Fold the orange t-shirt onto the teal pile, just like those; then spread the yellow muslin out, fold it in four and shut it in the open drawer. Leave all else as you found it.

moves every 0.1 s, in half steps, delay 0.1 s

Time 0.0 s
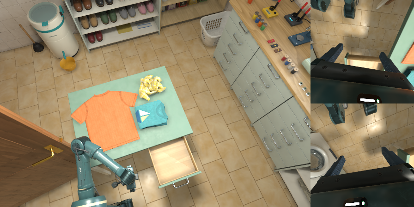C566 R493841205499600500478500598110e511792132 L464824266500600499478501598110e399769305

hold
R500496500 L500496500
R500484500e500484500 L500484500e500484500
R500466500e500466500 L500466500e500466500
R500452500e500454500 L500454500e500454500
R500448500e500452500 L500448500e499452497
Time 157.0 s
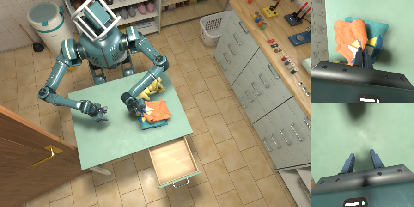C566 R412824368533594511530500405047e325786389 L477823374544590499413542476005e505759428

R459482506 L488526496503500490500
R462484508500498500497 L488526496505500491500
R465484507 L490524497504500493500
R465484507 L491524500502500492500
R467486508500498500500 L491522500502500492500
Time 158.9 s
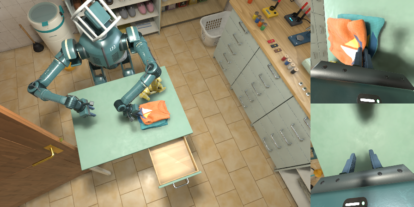C566 R396816371533594511532500405041e311783395 L472835373557582503420556479005e493765420

L490506497503500490500
L490506497504500493500
L492504498503500495510
L497500501502500496508
L504496502501500498513
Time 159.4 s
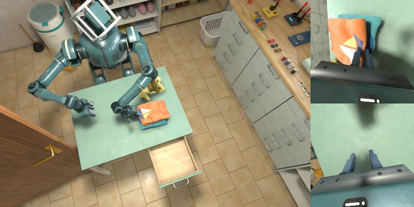C566 R396816371533594511532500405041e311783395 L470836372562579505424561480015e488767418

L510492503
L508492502
L495496497
L479500492
L470504489
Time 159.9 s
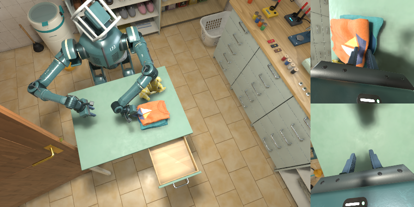C566 R396816371533594511532500405041e311783395 L469834372562579505424561480025e487766418

L468506488
L468504488
L468500488
L469492491
L475482492
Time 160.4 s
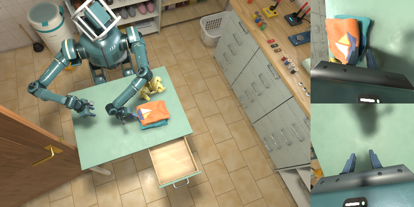C566 R396816371532594511532500405041e311783395 L461835369562578505424561480025e479768415

L487478495498502504500
L496480500497504510503
L502478501495506513500
L502474501495508513500
L501470503496510516500
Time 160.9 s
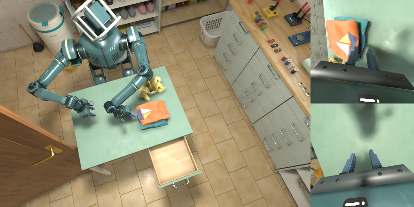C566 R396816371533594511532500405041e311783395 L459828368555583500418554482028e483764417

L502470505495510518500
L503468508495510518500
L504466509495512520504
L508462515495512520500
L513458522495514520503
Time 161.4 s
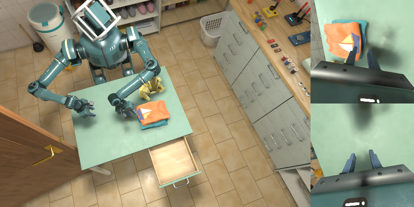C566 R396816371533594511532500405041e311783395 L460819371539592491408538489032e496758423

L520454535495514520500
L526452542495514520500
L530454551495516520500
L533456555494516521505e578486576
L535462560495516520500e574494580
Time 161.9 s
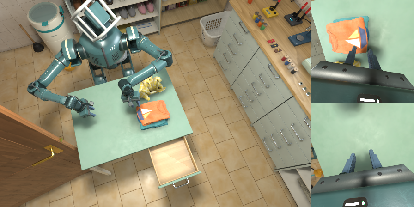C566 R396816371533594511532500405041e311783395 L467807383519596481402520501040e516754440

L533466559495516520500
L529474557496516516500
L527480556498516513500
L525484557500516509500
L523486556499514506500
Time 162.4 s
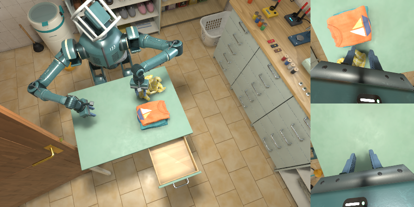C566 R396816371533594511532500405041e311783395 L475800398502597476401506516040e531757460

L521488556500514504500
L519488555500514504500
L519492555500514504500
L519494552501512503500
L516496548501510503500
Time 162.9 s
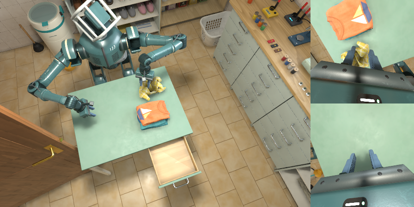C566 R396816371533594511532500405041e311783395 L480797413495597475404502528040e538761476

L513496545501510503500
L512498542501510503500
L510500534501508503500
L505500521
L501500507500502500500
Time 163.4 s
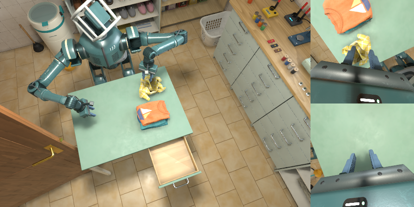C566 R396816371533594511532500405041e311783395 L483796423491597476406500535040e540765487

L500500500
hold
hold
L503502504499506502500
L505506507496512503500
L509508509496516504500
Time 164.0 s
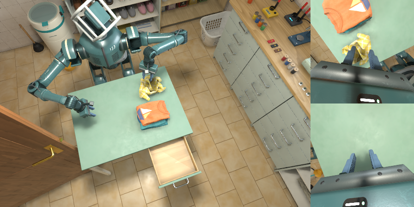C566 R396816371533594511532500405041e311783395 L484797424489596476408500538040e540766490

L508510511495518506500
L507512513493520505500
L507514513493522505500
L508516515493524505500
L509518518493524505497
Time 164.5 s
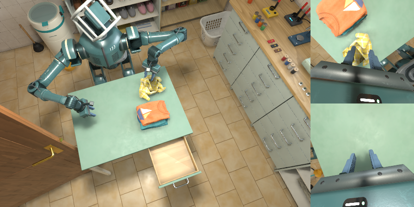C566 R396816371533594511532500405041e311783395 L486800427480594473416498555040e540772501

L507520522493526505500
L507520522492528507500
L507522522492528507500
L505526525492528507500
L505526525492530507500
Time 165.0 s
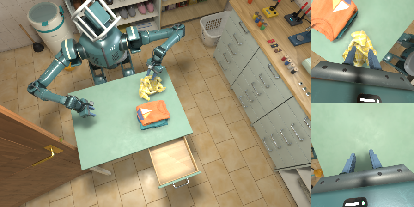C566 R396816371533594511532500405041e311783395 L488806432467590472433498574037e537777515

L505526525492530507500
L504528527493530505500e484518537
L503528529496530504500
L503530529498532504500
L503532530499532502500
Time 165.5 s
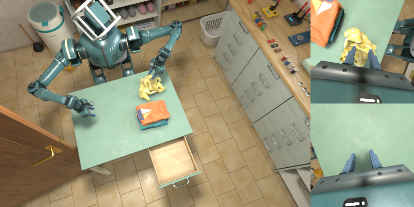C566 R396816371533594511532500405041e311783395 L489813440455586478456500590037e533780524

L500532531499530502500
L499534533499530502497
L499534533500528500497
L499534533500528500500
L498534530500526500500
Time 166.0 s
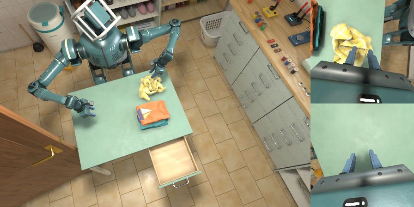C566 R396816371533594511532500405041e311783395 L489822449449586491483500599034e531781528

L498532530502524501500
L497530528502522501500
L498528526499520502500e495508506
L497526523499518502500
L496520521500516500500
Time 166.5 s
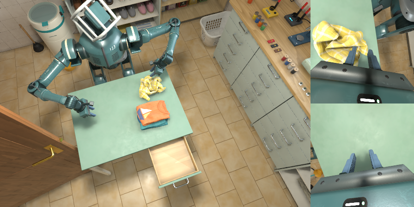C566 R396817371533594511532500405041e311783395 L488830456447585502504500600034e530782530

L497512514
hold
L500500500
hold
L500502500
L500508500
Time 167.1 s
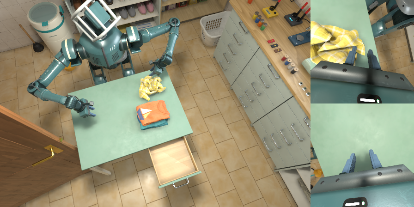C566 R396816371533594511532500405041e311783395 L488833459447585505510500600034e530781530

L499516502500502500497
L496524503
L496528503500500500497
L498530504
L499532502
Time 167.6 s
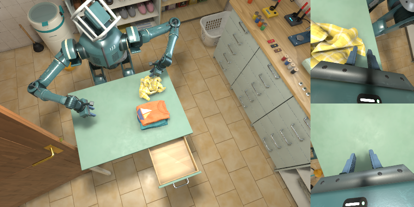C566 R396816371533594511532500405041e311783395 L487839459447585506510500599030e530781529

L498532499
L498530499
L500526500
L500520500
L498516499
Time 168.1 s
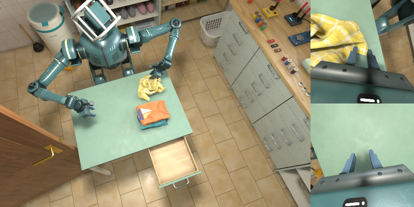C566 R396816371533594511532500405041e311783395 L487847459447585506510500599030e532780527

L500512500
L500506500
L500508500
hold
hold
L500508500500500500493
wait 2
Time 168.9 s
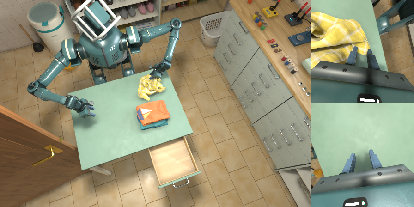C566 R395816371533594511532500405041e311783395 L486848459447584506511500599025e532779526

hold
L502508501498498499496
hold
L500508500501500498495
hold
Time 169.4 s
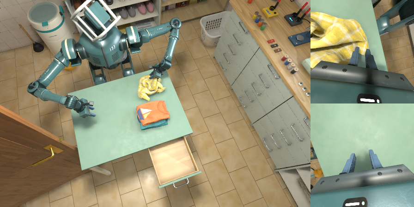C566 R395816371533594511532500405041e311783395 L486848459447584505510500600016e532779527

L501508498500500500495
hold
L502508501501500498494
L502508501501500498494
hold
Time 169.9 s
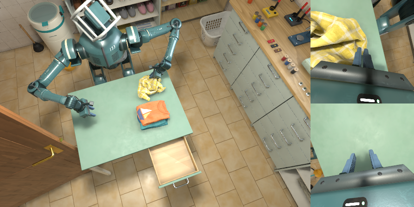C566 R395816371533594511532500405041e311783395 L486848459447585506510500599003e532779526

hold
hold
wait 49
R502498501501500498500 L502494501500500500500
R500494504503500495500 L501478498501498503500
R497492505502500492500 L500466496e495508511
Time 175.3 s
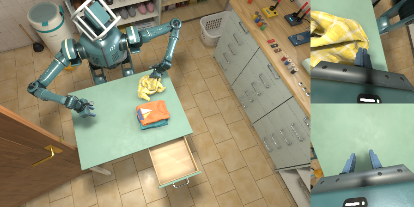C566 R396816371533594511532500405041e310783396 L487847459447584505510500599001e532779527

R497492505501502494500 L500462496501498503500
L499476497
R499498502501500498500
hold
R500500500
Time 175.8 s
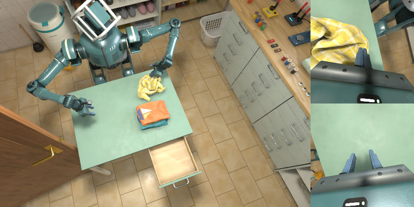C566 R395815372537592512532500405041e309783397 L487840458445583505509500600001e531781528

hold
R500500500 L500498500500500500524
L500494500
L500492500500500500540
L501492503500500500536
